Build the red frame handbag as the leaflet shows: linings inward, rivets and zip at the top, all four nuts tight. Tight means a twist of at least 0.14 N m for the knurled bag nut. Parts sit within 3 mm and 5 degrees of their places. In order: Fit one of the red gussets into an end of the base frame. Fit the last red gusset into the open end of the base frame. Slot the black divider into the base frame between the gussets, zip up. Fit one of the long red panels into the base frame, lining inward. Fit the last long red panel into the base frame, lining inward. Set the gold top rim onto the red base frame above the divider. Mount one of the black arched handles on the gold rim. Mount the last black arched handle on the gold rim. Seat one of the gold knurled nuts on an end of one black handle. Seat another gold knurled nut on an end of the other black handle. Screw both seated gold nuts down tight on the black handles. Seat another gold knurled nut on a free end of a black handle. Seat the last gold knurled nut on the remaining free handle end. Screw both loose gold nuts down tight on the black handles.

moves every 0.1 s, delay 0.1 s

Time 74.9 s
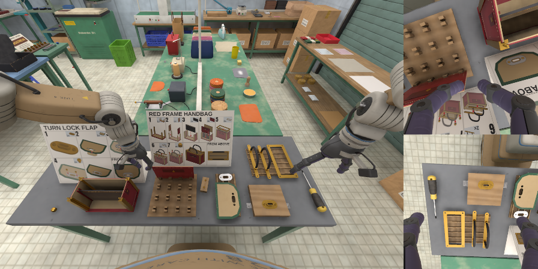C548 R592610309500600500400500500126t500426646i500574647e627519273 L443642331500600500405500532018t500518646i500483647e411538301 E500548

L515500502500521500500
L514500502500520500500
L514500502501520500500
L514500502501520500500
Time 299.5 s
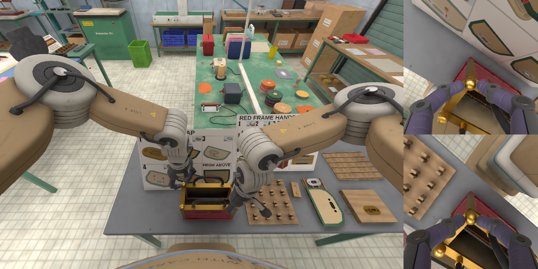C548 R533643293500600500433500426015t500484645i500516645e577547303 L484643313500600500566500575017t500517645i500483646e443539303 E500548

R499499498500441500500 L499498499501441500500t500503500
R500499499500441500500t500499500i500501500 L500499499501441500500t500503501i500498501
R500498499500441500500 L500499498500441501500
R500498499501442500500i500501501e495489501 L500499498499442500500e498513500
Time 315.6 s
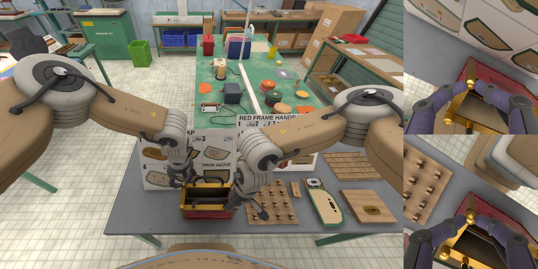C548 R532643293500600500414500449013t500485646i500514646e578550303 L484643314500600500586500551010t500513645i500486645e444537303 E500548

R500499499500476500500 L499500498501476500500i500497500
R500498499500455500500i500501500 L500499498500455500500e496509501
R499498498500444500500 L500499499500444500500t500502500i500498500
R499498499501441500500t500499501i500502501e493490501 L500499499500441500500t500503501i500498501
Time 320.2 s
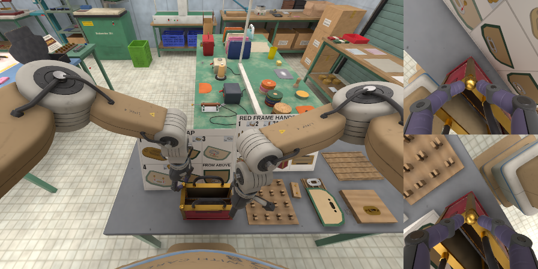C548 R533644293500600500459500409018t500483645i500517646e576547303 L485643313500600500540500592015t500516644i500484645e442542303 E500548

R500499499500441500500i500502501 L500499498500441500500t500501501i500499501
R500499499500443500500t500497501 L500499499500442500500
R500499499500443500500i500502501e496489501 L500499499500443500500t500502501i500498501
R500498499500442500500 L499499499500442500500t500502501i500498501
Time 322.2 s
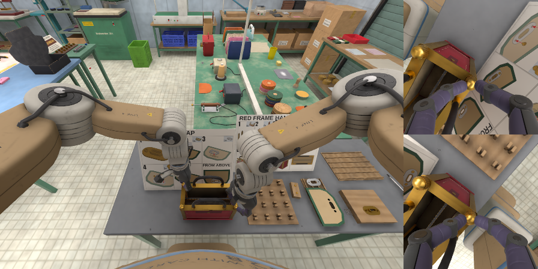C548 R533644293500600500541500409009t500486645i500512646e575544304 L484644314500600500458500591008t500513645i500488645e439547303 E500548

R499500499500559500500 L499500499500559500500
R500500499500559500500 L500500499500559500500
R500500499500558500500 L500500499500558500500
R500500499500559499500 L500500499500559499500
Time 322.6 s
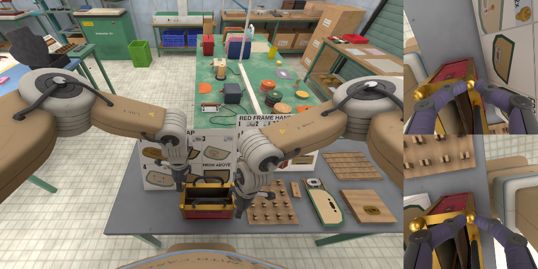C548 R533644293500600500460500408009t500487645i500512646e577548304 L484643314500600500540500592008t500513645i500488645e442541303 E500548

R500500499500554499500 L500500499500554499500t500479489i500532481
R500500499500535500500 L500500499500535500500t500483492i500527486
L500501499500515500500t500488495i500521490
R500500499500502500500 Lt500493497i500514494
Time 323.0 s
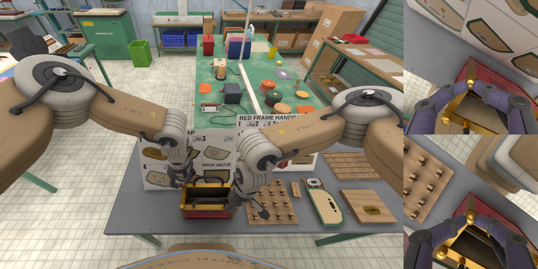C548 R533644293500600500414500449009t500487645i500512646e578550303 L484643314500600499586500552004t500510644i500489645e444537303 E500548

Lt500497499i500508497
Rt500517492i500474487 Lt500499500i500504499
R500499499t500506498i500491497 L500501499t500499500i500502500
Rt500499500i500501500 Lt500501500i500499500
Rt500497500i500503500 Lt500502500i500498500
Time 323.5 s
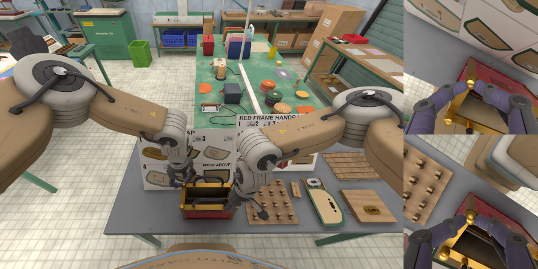C548 R533644293500600500414500449011t500485645i500513646e578550303 L484643314500600499586500551008t500512644i500487646e444537303 E500548

R500499499500496500500t500496499i500503499 L500501498500495500500t500504500i500497500
R500499499500477500500 L500500498500476500500
R500498499501456500500t500499500e496491501 L500500498500455500500i500498500
R500498498501444500500t500501500 L499499499501443500500
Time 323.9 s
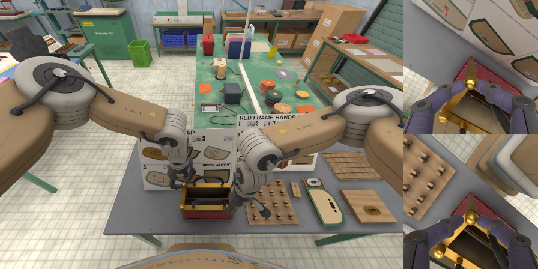C548 R533644293500600500434500425018t500482644i500517646e577549303 L484643313500600499566500575015t500516644i500484646e443540303 E500548

R499498498500442500500 L499499499501442500500
R499499498500441500500i500501500 L500499498500441500500t500501500i500498500e494512500
R500499499500440500500t500499501i500502501e495490501 L500499498500440500500t500502501
R500499499500441500500t500498501i500503501 L500499499500441500500t500503501i500498501
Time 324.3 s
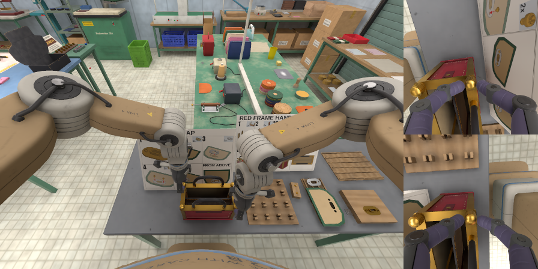C548 R533643293500600500510500401018t500483645i500517646e576545304 L484643313501600500489500599017t500517644i500483645e440544303 E500548

R500498499500441500500t500497501 L500499499500441500500t500503501i500498501
R500498499500442500500 L499499499500442500500i500498501
R500499499500445500500e495491500 L500499498500445500500t500502501
R500499499500465500500 L500499498500465500500
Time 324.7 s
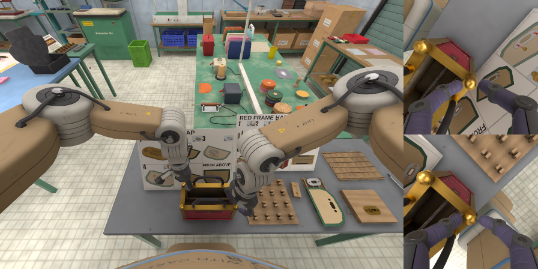C548 R533643293500600500580500440023t500480646i500519646e574541304 L485643313501600501420500560022t500520645i500481646e438550303 E500548

R500499499500486500500 L499499499500486500500i500499500
L499499499
hold
Rt500504500i500496500 Lt500495500i500505500
L500499499500500501500i500505500
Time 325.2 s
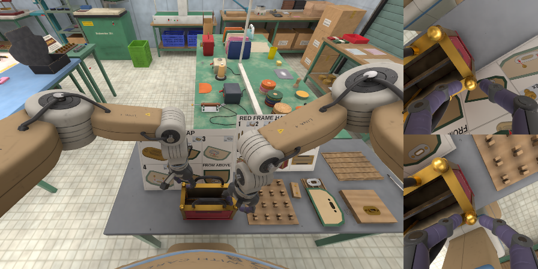C548 R533644293500600500587500450023t500480646i500519646e573541304 L484644313501600500413500549023t500520646i500480646e437551302 E500548

R499500498t500504500i500496500 Lt500495500
Rt500504500i500496500 Lt500495500i500505500
Rt500504500i500499500 Lt500495500i500501500
Rt500504498i500493497 Lt500495498i500508497
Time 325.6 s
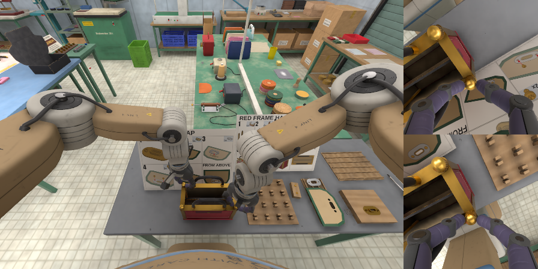C548 R533644293500600500587500450014t500485646i500516647e573541304 L484644314500600500413500549013t500515647i500484647e438551302 E500548

R500499499501504500500t500513494i500479490 L500500498499504500500t500486493i500522490
R500499499501523500500t500521489i500467482 L500500498499523500500t500478488i500534481
R500499499500544500500t500522488i500466480 L500499498500545500500t500476487i500535479
R500499499500556500500t500522488i500467481 L500500499500556500500t500476487
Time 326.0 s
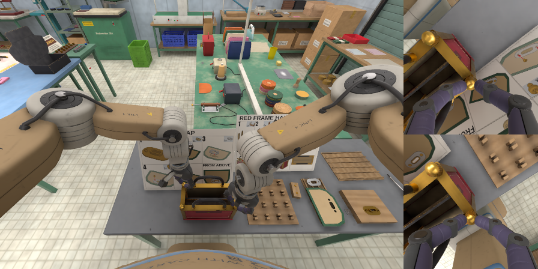C548 R533644293500600500568500426009t500487645i500512645e574543304 L484644314500600500432500573008t500513645i500488645e439550303 E500548

R500500499500559500500e505508500 L500500499500559500500i500533480e506484500
R500500499500559500500 L499500499500559500500i500532481
R500500499500559500500t500518492i500472485 L499500499500560500500t500479489i500529484
R500501499500559500500t500513494i500479490 L499502499500559500500t500486493i500524488
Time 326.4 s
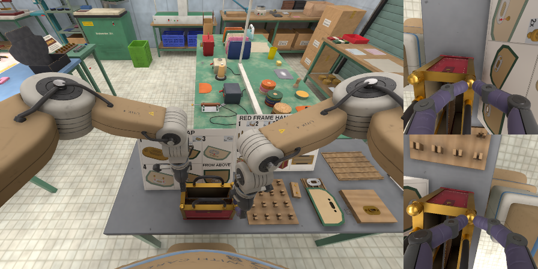C548 R533643293500600500491500400005t500489643i500510644e576545304 L485643314500600500508500600004t500510644i500489645e441543303 E500548

R500502499500559500500t500508497i500485493 L499502498500559500500t500490496i500518492
R500502499500560500500t500504499i500491497e503509499 L499501498500560500500t500494498i500512495
R500502499500555500500t500500501i500497500 L499502499500555500500t500498500i500506499
R500502499500536500500 L499502499500536500500
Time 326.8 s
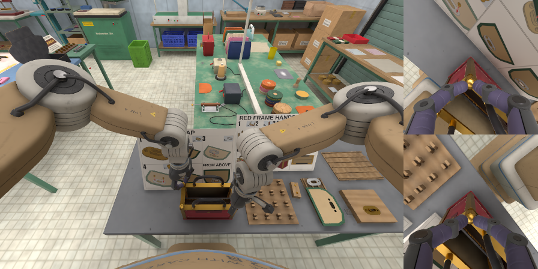C548 R533643293500600500421500438007t500488644i500511645e577549304 L485643314500600500578500563006t500511645i500488645e444538303 E500548

R500502499500515500500i500496499 L499502499500515500500i500505499
L499502499t500498499i500506498
hold
hold
Ri500498500 L499501499t500498500i500503499
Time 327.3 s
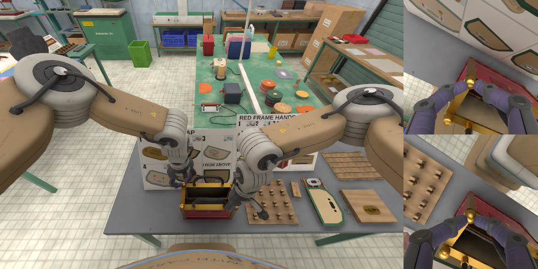C548 R532643293500600500414500449008t500487645i500512646e578549303 L484643314500600500585500552008t500512645i500488646e444537303 E500548

R500501499t500501500i500500501 Lt500499500i500500501
Rt500498500i500502500 Lt500502500i500497500
R500501498500496500500t500495500i500504500 L499501499500497500500t500504500i500496500
R500501498500477500500 L499501499500478500500t500505500i500495500
R500500498500455500500i500503500 L500500499500456500500
R500499499500444500500 L500499498501444500500t500502500e495511501
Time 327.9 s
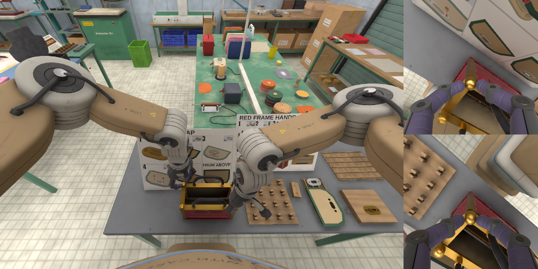C548 R533643293500600500433500425016t500483645i500516646e577549303 L485643314500600500566500575017t500517645i500483646e443539303 E500548

R500499499500441500500 L499499498500442500500t500503501i500498501
R500499498500441500500t500499501i500502501e495489501 L499499498500441500500
R499498498501441500500 L500499499500441500500i500498501
R499498499501442500500t500498501i500503501 L500499499500443500500t500502500i500499500
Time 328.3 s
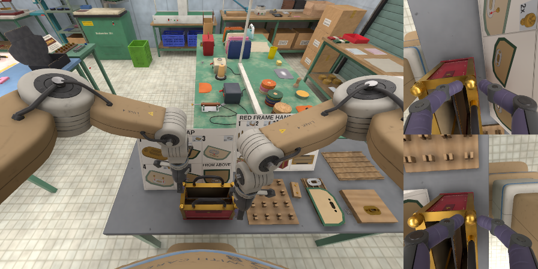C548 R533643293500600500511500401019t500482645i500517646e575545304 L484643313500600500489500599021t500519646i500481647e440545303 E500548

R500499499500442500500 L500499499500442500500t500501500
R500499499500441500500t500498500 L499498498500441501500
R500499499500445500500e495491500 L499499498500446501500
R500498499500464500500t500499500 L500499499500464500500
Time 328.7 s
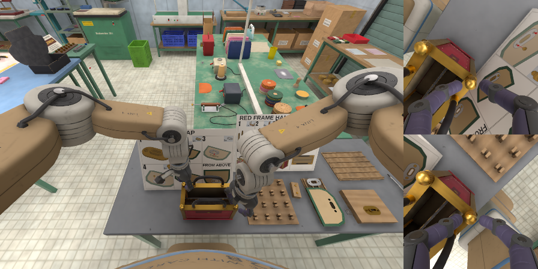C548 R533644293500600500580500440023t500480646i500519647e574541304 L484643313500600500420500560023t500520646i500481646e438550302 E500548

R500498499500487500500 L500499499
hold
R500499499
Rt500504500i500495500 Lt500496500i500505500
R500500499 L499500499501500500500
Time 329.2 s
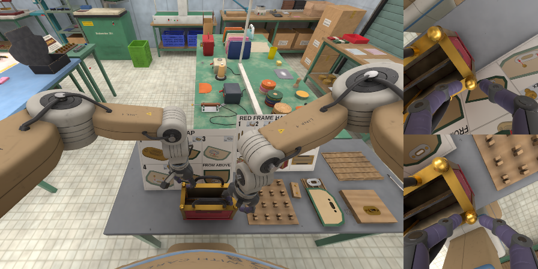C548 R533644293500600500587500450023t500480646i500519647e573541304 L484644313500600500414500550023t500520646i500481646e438551302 E500548

R500501499t500504500i500495500 Lt500496500
Rt500504500i500495500 L499500498t500496500i500505500
Rt500504501i500499500 Lt500496500i500499500
Rt500504499i500492497 Lt500499500i500502499
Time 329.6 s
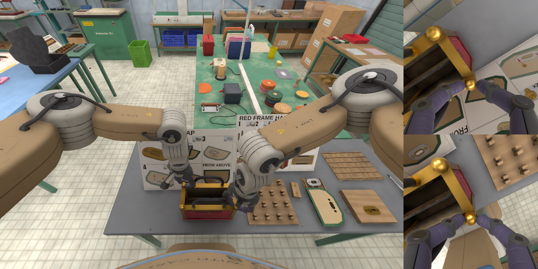C548 R533644293500600500586500450014t500484646i500515647e573541304 L484644314500600500414500550014t500515646i500485647e438552302 E500548

R500499499500503500500t500513493i500478489 L500499499500504500500t500491496i500515493
R500500499500523500500t500522488i500466480 L500499499500523500500t500483491i500529485
R500500499500544500500t500523488i500465479 L500499499500544500500t500477487i500536479
R500500499500556500500 L500500499500555500500t500478488i500534480e505486501
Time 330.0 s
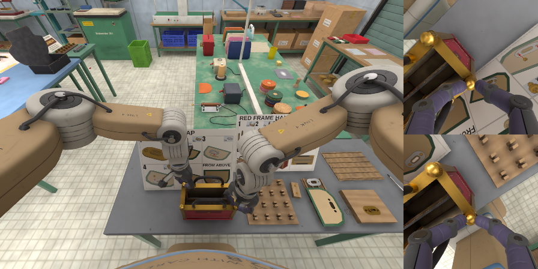C548 R533644293500600500568500426009t500486645i500512645e575543304 L484644314500600500433500574009t500513645i500488645e438550303 E500548

R499500499500559499500t500522488i500467481 L499500499500557500500i500533481
R499500499500559499500e502507500 L499500499500558500500t500479489i500531482
R500500499500558500500 L499500499500558500500t500480490i500530484
R500500499500558500500 L499502499500558500500t500487494i500523488
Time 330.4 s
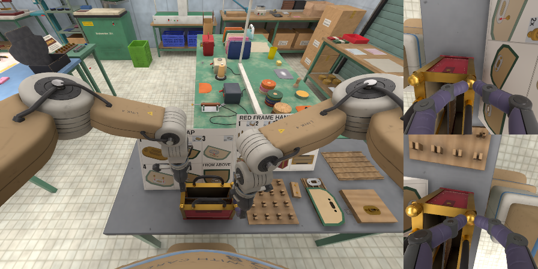C548 R533643293500600500492500400009t500487645i500512645e576545304 L484643314500600500509500600005t500511643i500489644e441543303 E500548

R500500499500559500500 L499502499500558500500t500491496i500518492
R500500499500558500500 L499502499500557500500t500495499i500512496e510487499
R500500499500555500500 L499502499500554500500t500499500i500506499
R500500499500537500500 L500502499500535500500t500500501i500503499
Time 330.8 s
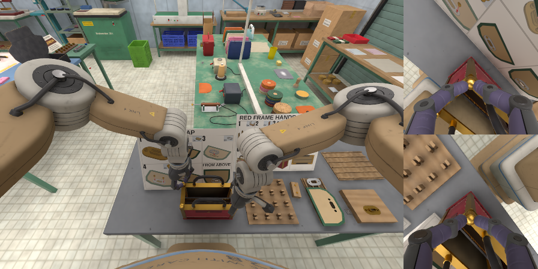C548 R533644293500600500422500437007t500488644i500512645e578550303 L484643314500600500578500562007t500512644i500489645e444538303 E500548

Rt500519491i500469483 L500502499500514499500
Rt500513495i500476488 Lt500498500
Rt500509497i500482492 L499502498500500500500i500504499
Rt500505499i500488496
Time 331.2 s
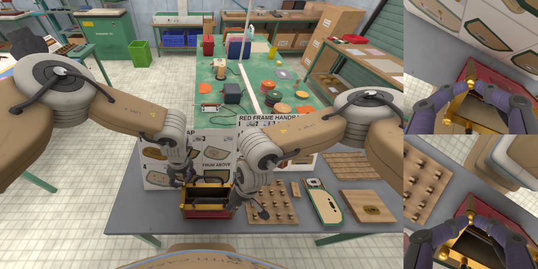C548 R533643293500600500415500448005t500489644i500510645e579550303 L484643314501600500585500552008t500512645i500488645e444537303 E500548

Rt500502500i500493498 Lt500499500i500503500
R500502500t500501499i500497499 Li500501500
Rt500499500i500501500 L500501499t500501500i500499500
R500501500t500497500i500502500 Lt500503500i500497500
R500501500500498500500t500496500i500503500 L500501498500496500500t500504500i500496500
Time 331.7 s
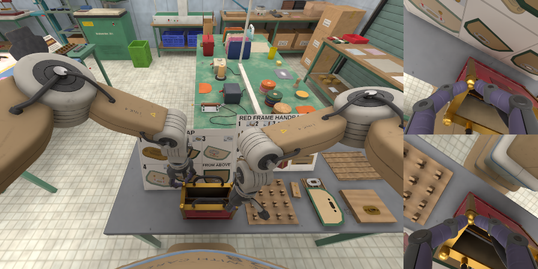C548 R533643293500600500414500448009t500488643i500513645e578550303 L484643314500600500586500552010t500513645i500487645e445537303 E500548

R499501500500483500500 L499501498500480500500
R499500499501467500500 L500500498500463500500t500502500
R500499498501458500500e495492501 L500498499500454500500
R500499498500459500500t500501500 L499498498500452500500t500501500
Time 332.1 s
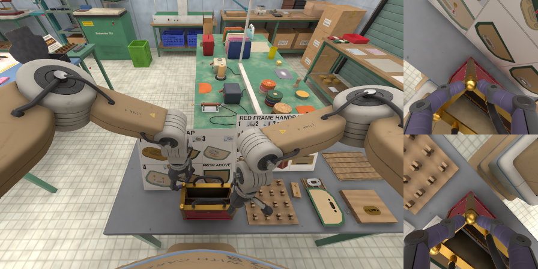C548 R533644293500600500440500420015t500484643i500516645e577549303 L484644313500600500556500583016t500517645i500484645e442540303 E500548

R500499499500473500500 L499499498501452500500t500502501i500498501
L500499498500452500500t500503501i500497501
Ri500499499 L500499499500452500500
L500499499500454500500i500498501
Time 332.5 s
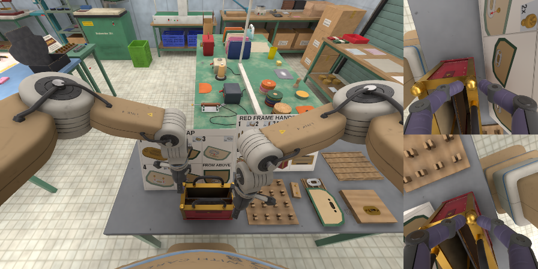C548 R533644293500600500461500408014t500485644i500516645e577548303 L484644314501600500491500600021t500520646i500482646e440545303 E500548

L500499499500470501500
L500499499500488501500
Rt500501500 L500499498500498500500
Ri500498500
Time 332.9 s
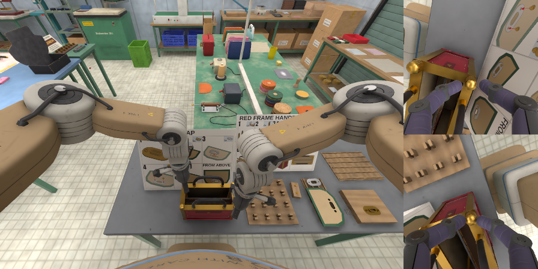C548 R533644293500600500461500408014t500485644i500516645e577548303 L484644313500600500465500594023t500520646i500480647e439547303 E500548

hold
Rt500501500 Lt500501500i500499500
Ri500497500
hold
Ri500497499
hold
Rt500502500
hold
Rt500502499
Ri500497499
Rt500500501i500496499
R499499498t500501500i500494498 L500501499
R499500498i500495499 L500503499
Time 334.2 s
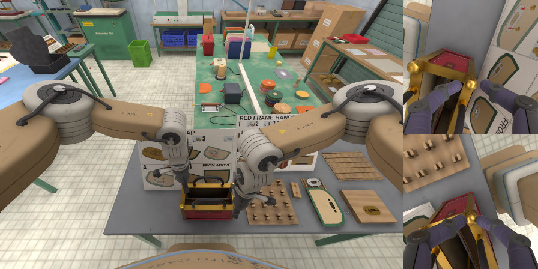C548 R533644293500600500460500408013t500485644i500515645e577548303 L484644313500600500465500594025t500521646i500479647e439548303 E500548

Rt500503499 L500503499
hold
hold
hold
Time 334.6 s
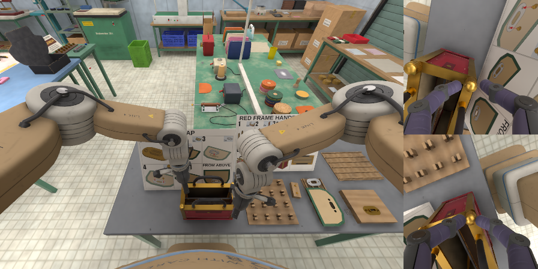C548 R533644293500600500461500408012t500485644i500514645e577548303 L485645314500600500465500594025t500521646i500479647e440548303 E500548

L499498499t500496500i500505500
hold
Lt500496500i500505500
Lt500496501i500505500
Lt500496501i500505500
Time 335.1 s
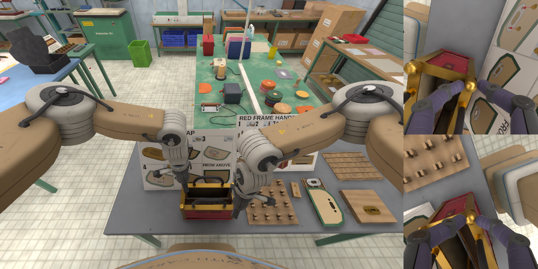C548 R533644293500600500461500408012t500485644i500514645e577548303 L484645314500600500465500594015t500516646i500484647e439548303 E500548

Lt500499500i500502499
Lt500491495i500515493
Lt500482490i500528485
Lt500476486i500536478
Lt500477488i500535479
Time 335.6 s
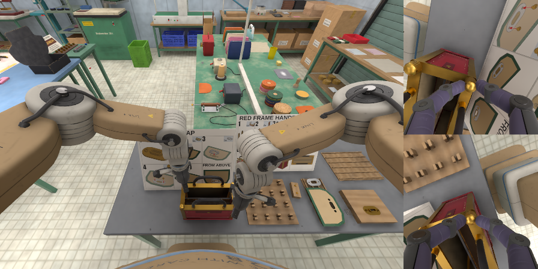C548 R533644293500600500460500408012t500485644i500514645e577548303 L484645314500600500465500594011t500514645i500486646e439548303 E500548

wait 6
L499498499500509500500
L499498499500523500500e505492501
L499498499500526500500
L500498499500515500500
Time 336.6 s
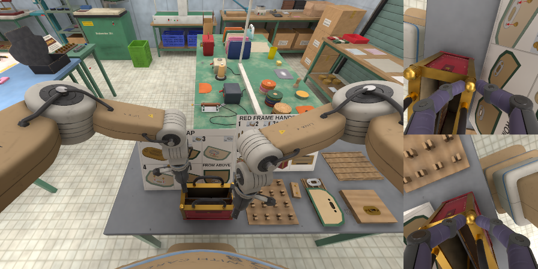C548 R533644293500600500460500408012t500485644i500514645e577548303 L484645314500600500484500599011t500514645i500486646e440546303 E500548

hold
L499498499501501500500
hold
hold
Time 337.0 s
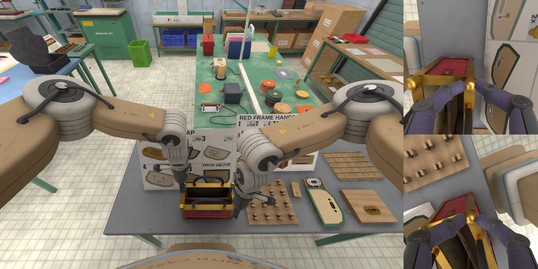C548 R533644293500600500460500408012t500486644i500514645e577547303 L484645314500600500492500600011t500514645i500486646e440545303 E500548

hold
L499498499500508500500
L499498499500514500500
L499498498500511500500
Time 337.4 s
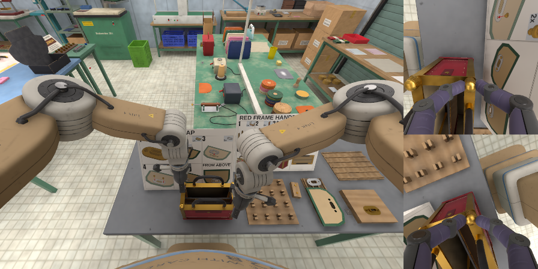C548 R533644293500600500460500408012t500486644i500514645e577547303 L484645314500600500499500600011t500514645i500486646e441545303 E500548

hold
hold
L500498499
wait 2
L499498499500512500500
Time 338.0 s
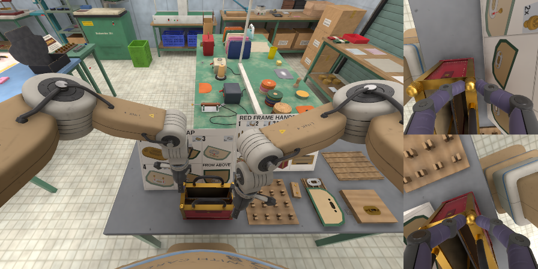C548 R533644293500600500460500408012t500486644i500514645e577547303 L484645314500600500505500600011t500514645i500486646e441545303 E500548

L499498499500521500500
L499498499500518500500
hold
L501498498
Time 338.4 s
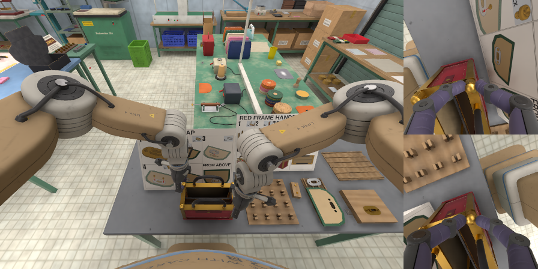C548 R533644293500600500460500408012t500486644i500514645e577547303 L484645314500600500525500597010t500514645i500487646e441543303 E500548

hold
Rt500502500i500496499 Lt500483492i500527486
Rt500501500i500499500 Lt500494498i500510497
Rt500499500i500501500 Lt500501500i500499500
Rt500498500i500502500 Lt500503500i500497500
Lt500503499i500496499
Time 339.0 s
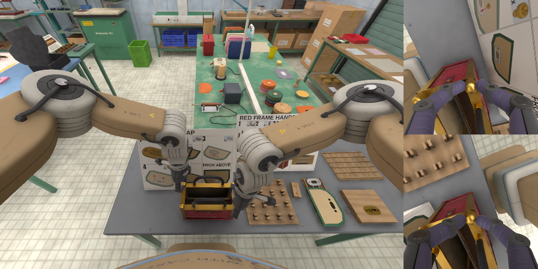C548 R533644293500600500460500408014t500485645i500515646e577548303 L484645314500600500525500597014t500516646i500485647e442543303 E500548

hold
Li500498500
Lt500501501i500498501
Lt500502501i500498501
hold
Rt500501499
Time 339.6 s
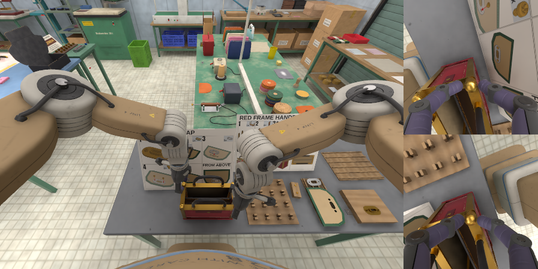C548 R533644293500600500461500408016t500484644i500517646e577548303 L484645314500600500525500597023t500520646i500480647e441543303 E500548

Lt500501500i500499500
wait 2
Rt500496502i500497501 L500499499t500496500i500505500
R499499499 L500499499501500500500
Li500505500
Rt500504499i500494498 Lt500496501i500505500
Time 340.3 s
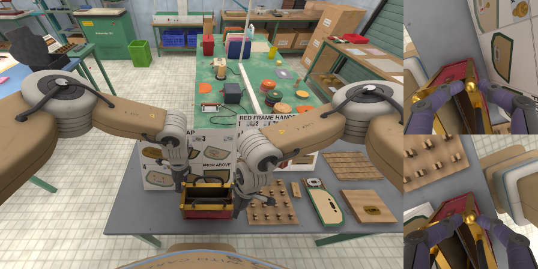C548 R532644293500600500461500408019t500480646i500515647e577548303 L484645314500600500525500597016t500517646i500484647e442543303 E500548

Rt500514495i500481491 L500499499i500501500
Rt500523489i500469482 Lt500496498i500507497
Rt500522489i500468480 Lt500488494i500522490
Rt500522489i500467481 L500499498500502500500t500479489i500534481
